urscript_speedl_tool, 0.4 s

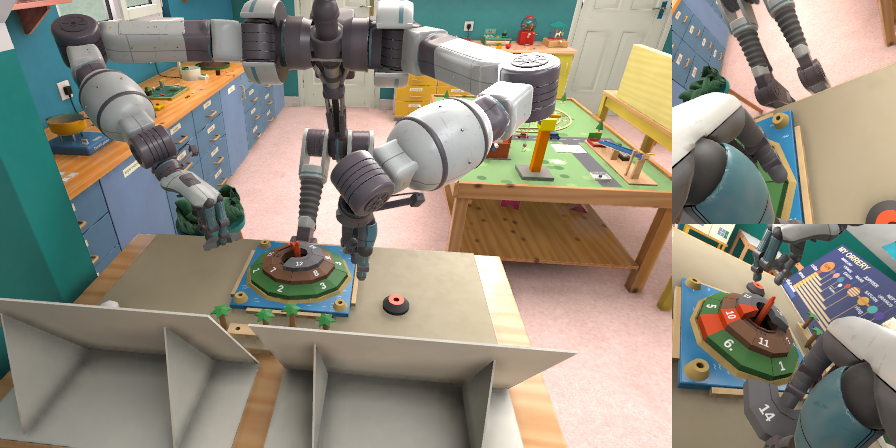R -290 561 866, 16 98 -14, 76 -22 -62, 14, tips 21 34 153, 23 83 154, 9 54 80. L 45 547 738, 1 99 -11, 18 -11 -98, 24, tips 22 -27 153, 22 -89 155, 9 -54 92. Base. Camera 648, 0 52 85, 100 0 0

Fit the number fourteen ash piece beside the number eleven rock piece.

speedl(in_tool([0.030, 0.146, 0.003, -0.13, 0.21, -0.77]), a=5) # right
rq_move(255) # right
set_thumb([0.000, 0.000, 0.000]) # right
set_index([0.000, 0.000, 0.000]) # right
set_middle([0.000, 0.003, 0.000]) # right
speedl(in_tool([0.088, 0.122, 0.043, 0.24, 0.09, -1.01]), a=5) # left
rq_move(204) # left
set_thumb([0.000, 0.000, 0.000]) # left
set_index([0.000, 0.000, 0.000]) # left
set_middle([0.000, 0.000, 0.000]) # left
set_base([0.000, 0.000, 0.000])
